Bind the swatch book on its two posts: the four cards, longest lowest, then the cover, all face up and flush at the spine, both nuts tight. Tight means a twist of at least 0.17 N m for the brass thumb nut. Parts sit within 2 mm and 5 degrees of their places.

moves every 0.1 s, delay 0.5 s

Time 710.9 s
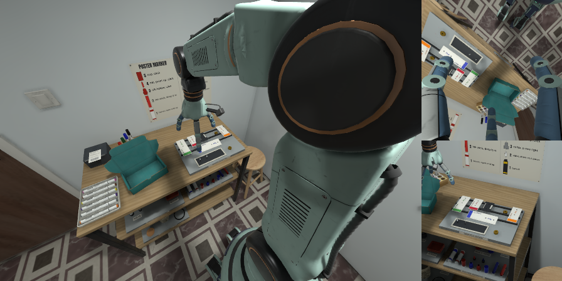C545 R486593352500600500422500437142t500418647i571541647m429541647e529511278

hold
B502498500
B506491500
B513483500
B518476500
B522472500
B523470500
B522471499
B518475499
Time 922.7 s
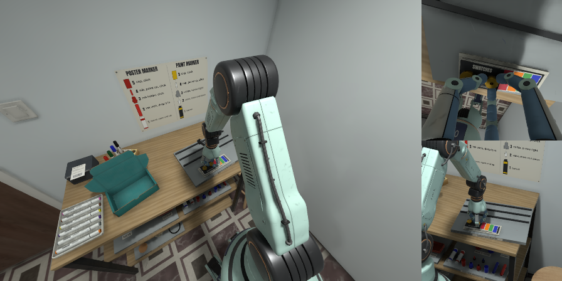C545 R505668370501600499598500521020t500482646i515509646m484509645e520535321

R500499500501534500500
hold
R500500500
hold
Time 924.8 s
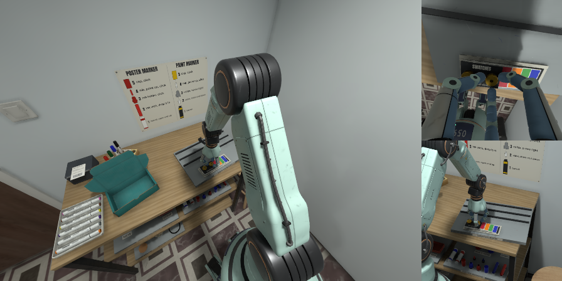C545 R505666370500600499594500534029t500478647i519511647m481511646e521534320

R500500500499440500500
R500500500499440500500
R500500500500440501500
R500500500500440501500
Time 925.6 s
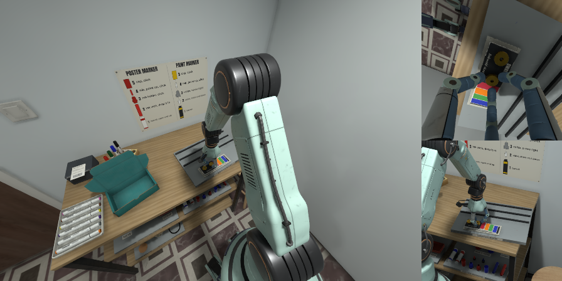C545 R505666369501600499448501585029t500478647i519511647m481511647e521534320

R500500500500440500500
R500500500500440500500
R500500500500440500500
R500500500500441500500
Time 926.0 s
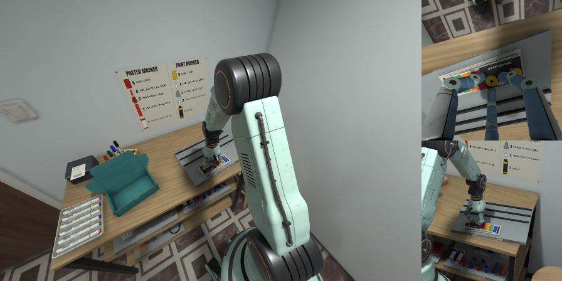C545 R505666369500600499401500513029t500478647i519511647m481511647e521533320

R500501500500441500500
R500502500500445500500
R500504500500464500500
R500504500500486500500
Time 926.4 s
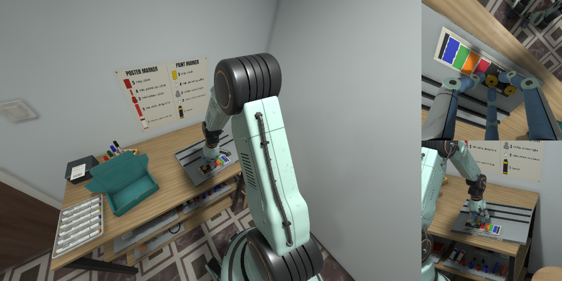C545 R505666369500600499428500431029t500478647i519511647m481511647e521533320

R500503500
hold
hold
R500500500500501500500t500502500i499499500m501499500
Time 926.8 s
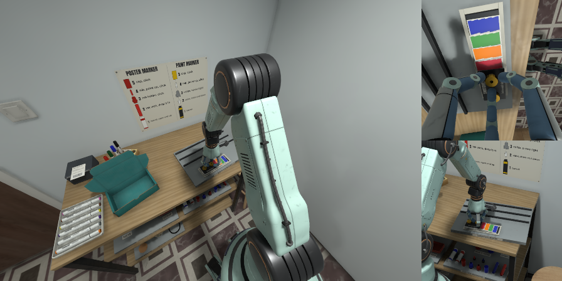C545 R505667369500600499502499400029t500478647i519511647m481511647e521534320

R500500500500502500500t500504498i495497498m505497498
R500500500500502500500t500508497i491495496m509495496
R500500500500504500500t500509497i489494495m511494495
R500500500500511500500
R500499500500521500500
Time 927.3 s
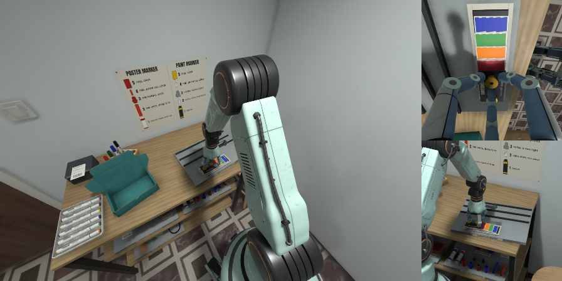C545 R505668369500600499508499400029t500478647i519511647m481511647e520534321

R500499500500537499500t500503499i495497498m505496498
R500500500500551499500t500503498
R500500500500556500500t500504498i493497497m505495497
R500500500500558500500t500505498i492497497m506495497
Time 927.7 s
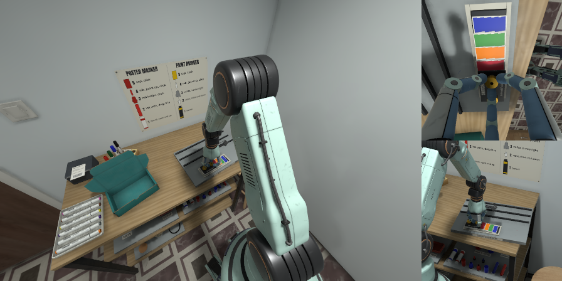C545 R505668369500600499504499400020t500482645i515509645m484509645e520534321

R500500500500559500500t500506497i491497496m507494496
R500500500501558500500t500507497i491496496m508494496
R500500500501558500500
R500500500500558500500
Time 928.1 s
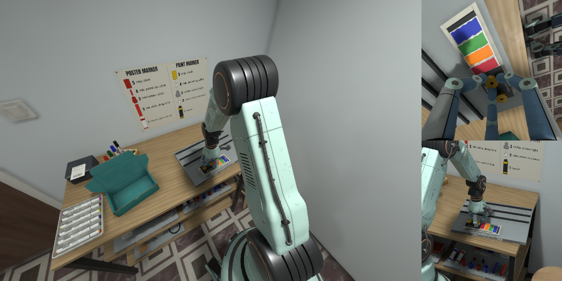C545 R505668369501600499454500411021t500482646i516508646m485510646e520534321

R500500500500558500500
R500500500500558500500
R500499500500558500500
R500500500500558500500
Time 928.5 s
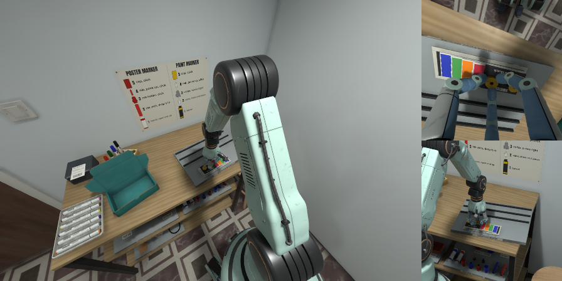C545 R505668369501600499402500479020t500482645i516509646m485509646e520534321

R500500500500558500500
R500500500500558500500
R500500500500558500500
R500499500500558500500
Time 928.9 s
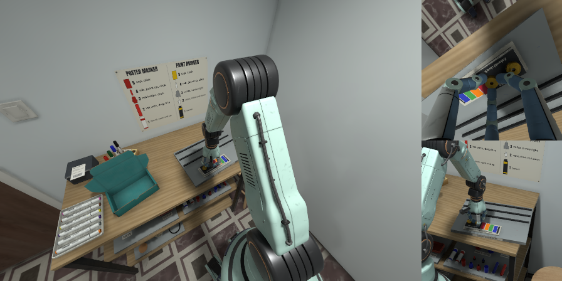C545 R505668369501600499421501561020t500482646i516508646m485509646e520534321

R500500500500558499500
R500500500500558499500i490497496
R500500500501558500500
R500500500501558500500
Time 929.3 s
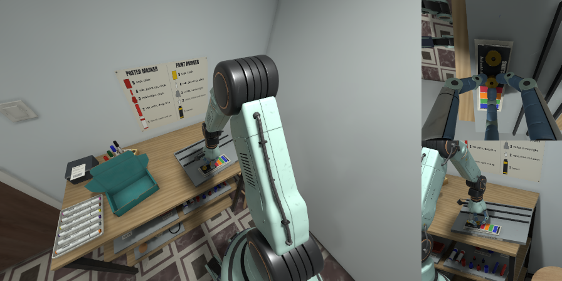C545 R505668370500600499496501600020t500482646i516508646m485509646e520535321

R500500499500558500500
R500500500500558500500
R500500500500558500500
R500500500500557499500
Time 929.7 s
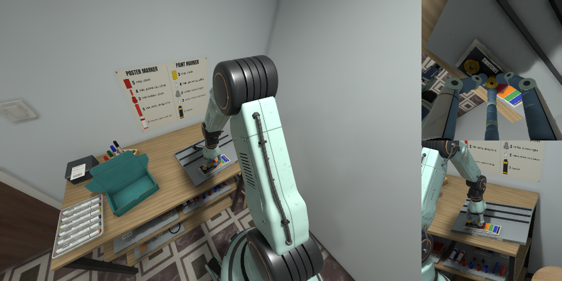C545 R505668369501600499574500568020t500482646i515509646m485509646e520535321

R500500500500558499500
R500500500501554500500
R500500500501535500500
hold
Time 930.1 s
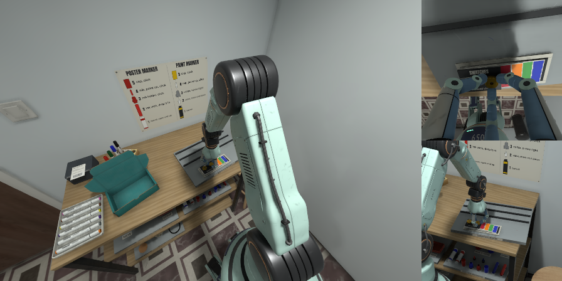C545 R505668369500600499599499487020t500482645i515509646m484509646e520535321

hold
Rt500503498i495498497m505496497
Rt500502499i496498498m504497498
R500500500500499500500t500501500i499499500m501499500
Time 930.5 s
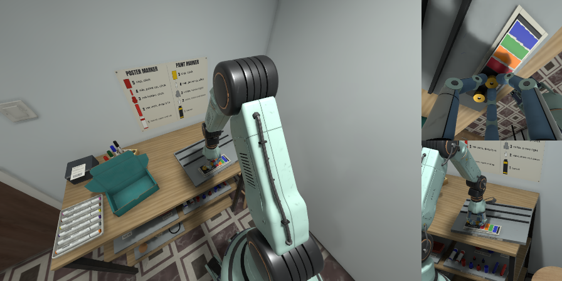C545 R505668369501600499557499418020t500482645i515509646m484509646e520535321

R500499500500497500500t500499500i501500500m499500500
R500498500500496500500t500498500i501501500m498501500
R500498500500493500500
R500496500500475500500
R500496500500456500500
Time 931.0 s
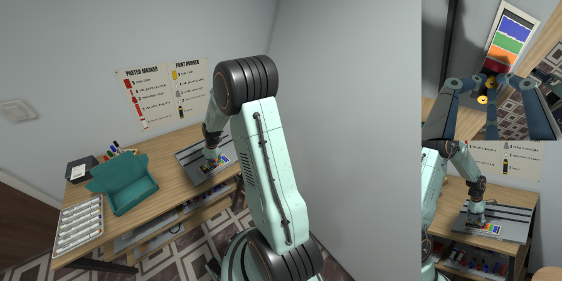C545 R505668370501600499547499412021t500482645i515509645m484509646e520535321

R500498500499448500500i501501500
R500499500499445500500t500499500i502501500m499501500
R500500500500444500500t500499501i502501501
R500500500500446501500t500499501m499501501
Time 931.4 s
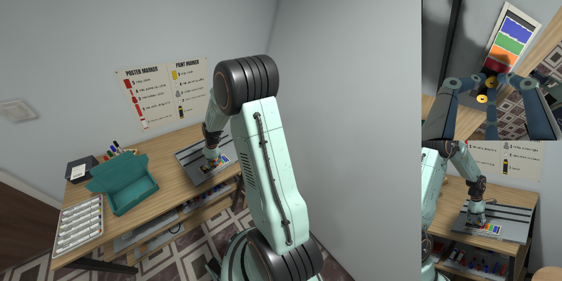C545 R505667369501600499553499415024t500480646i517510646m482510646e520534320

R500500500499446501500t500499501i501500501
R500500500500446500500t500499500
R500500500500445500500
R500500500500444500500
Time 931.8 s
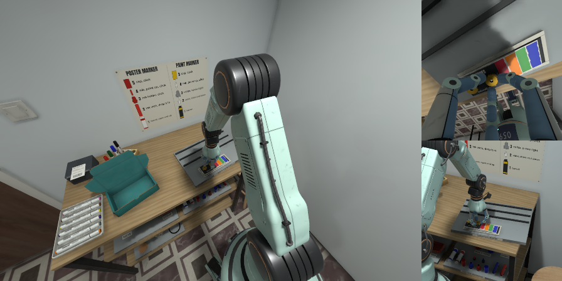C545 R505666370501600499596499473026t500479646i517511646m482510646e520534320

R500500500499444500500
R500500500499445500500
R500500500500446501500
R500500500500445501500
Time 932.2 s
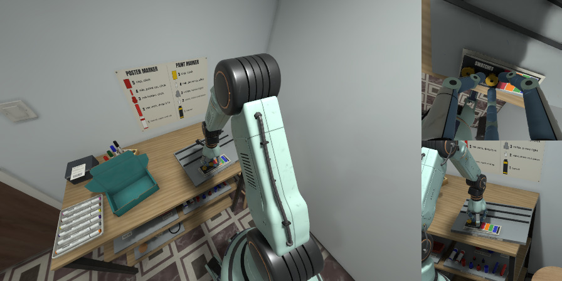C545 R505666369501600499586500551029t500478647i519511647m481511647e520534320

R500500500500446500500
R500500500500445500500
R500500500499444500500
R500500500499445500500
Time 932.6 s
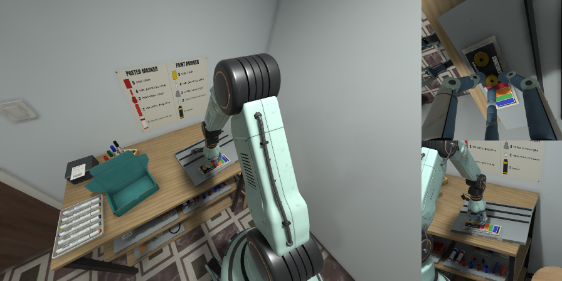C545 R505666369501600499520501598029t500477646i519511647m481511647e520534320

R500500500500445500500
R500500500500445500500
R500501500500446500500
R500502500500449500500
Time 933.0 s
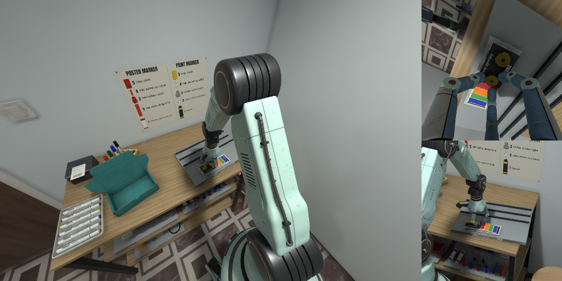C545 R505666369500600499442501582029t500477646i519511647m481511647e521534320

R500503500500467500500
R500504500500487500500
R500503500
hold
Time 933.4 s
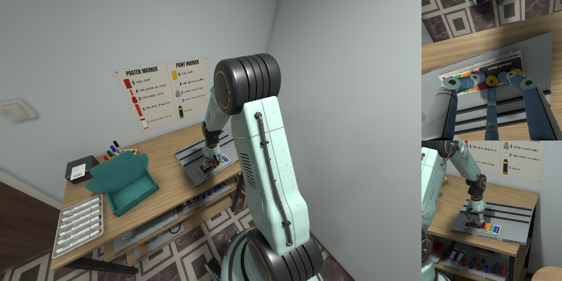C545 R505666369501600499401501512029t500477646i519511647m481511647e521534320

hold
R500500500500501500500t500504500i497498500m503498500
R500500500500502500500t500503499i495497498m505497498
R500500500500502500500t500503500i498499500m503498500
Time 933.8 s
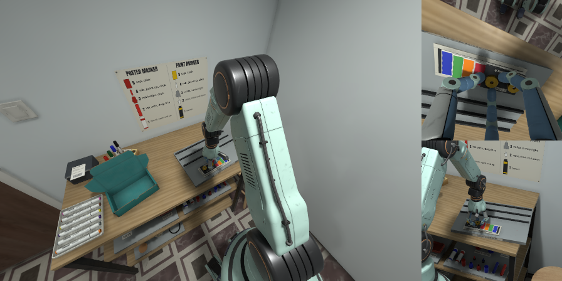C545 R505667369501600499407500463029t500477646i519511647m481511647e520534320

R500500500500504500500t500502499i496498498m504498498
R500500500500511500500t500505498i492496496m508495496
R500500500500521500500t500508496i489494494m511493494
R500500500500535500500t500507497
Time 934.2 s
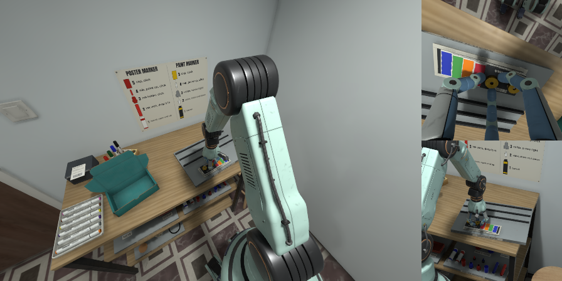C545 R505668369501600499407500463026t500479646i518510647m482511647e520534321

R500500500500546500500t500504498i493497497m506496497
R500500500500550500500
R500500500500551500500t500505498i492496496m508495496
R500500500500552500500t500507498i491495496m509494496
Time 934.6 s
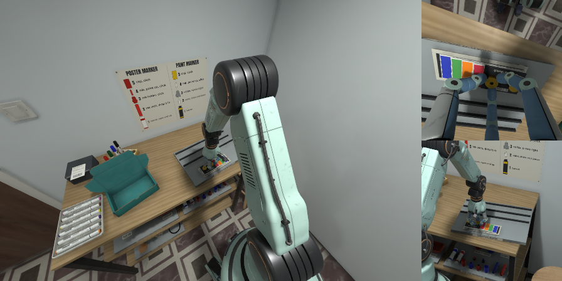C545 R505668369501600499403501476021t500481646i516509646m484510646e520535321

R500500500500552500500i490495496
R500500500500552499500t500507497
R500500500500552499500m509494495
R500500500501551500500
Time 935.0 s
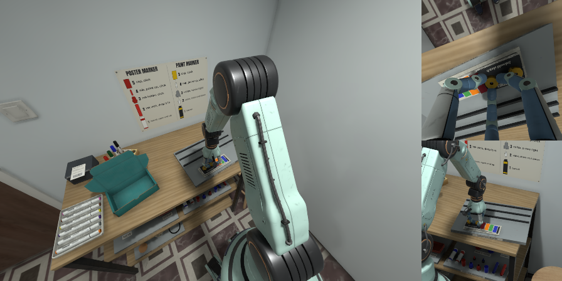C545 R505668369501600499409501541021t500481645i516509646m484509646e520535321

R500500500501552500500
R500500500500552500500
R500500500500552500500
R500500500500553500500
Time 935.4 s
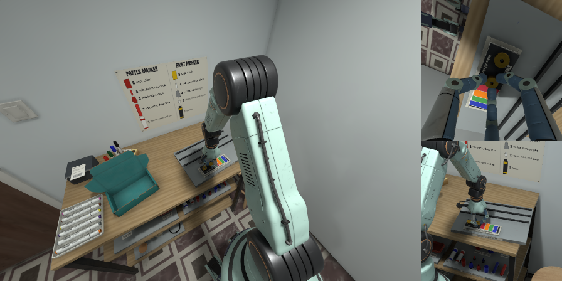C545 R505668369501600499465502594020t500482646i516509646m485509646e520535321

R500500500500549500500
R500500500500531500500
hold
Rt500504498i493497497m506495497
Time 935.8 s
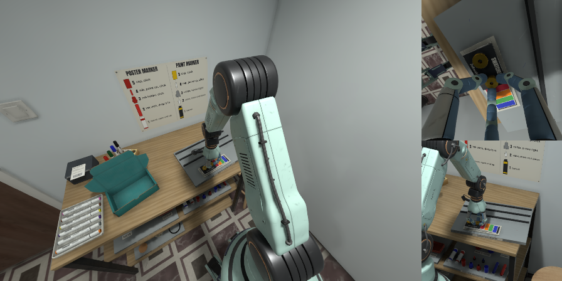C545 R505668370501600499540501592020t500482646i515509646m485509646e520535321

hold
R500500500500502500500
R500500500500512499500m506496497
R500500500500520499500
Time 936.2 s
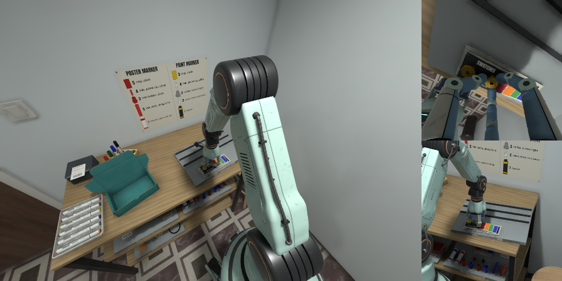C545 R505668370500600499583500555020t500482646i515509646m485509646e520535321

R500500499500515500500
hold
R500500500500501500500
hold
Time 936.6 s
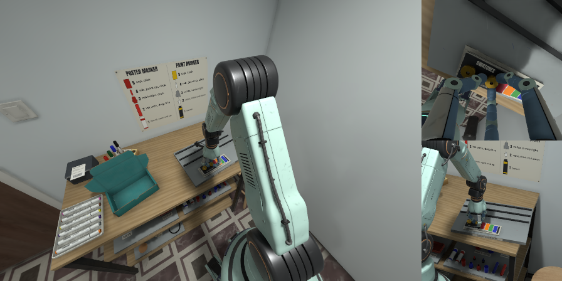C545 R505668370500600499585500552021t500481646i515509646m484509646e520535321

Rt500506498i491497496m507494496
Ri490496496m509493496
R500500500500502500500t500507497i489496495m509493495
R500500500500512500500
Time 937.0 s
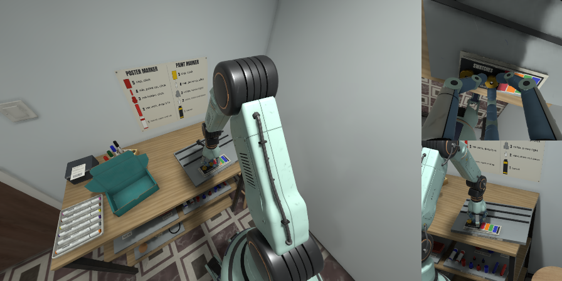C545 R505668369501600499593500537021t500481646i516508646m484509646e520535321

R500500500500520500500t500506498i491497496m507494496
R500500500500515500500t500504498i493498497m506495497
R500500500500506500500
Rt500505498
Rt500506498i491497496m507494496
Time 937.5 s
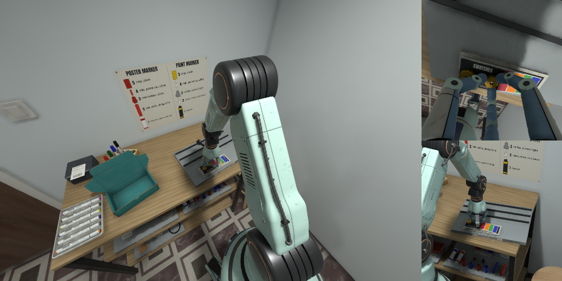C545 R505668370501600499593500536020t500482646i515509646m484509646e520535321

Rt500507497i490496495m508493495
Ri489496495m509493495
R500500500500502500500
R500500500501512500500
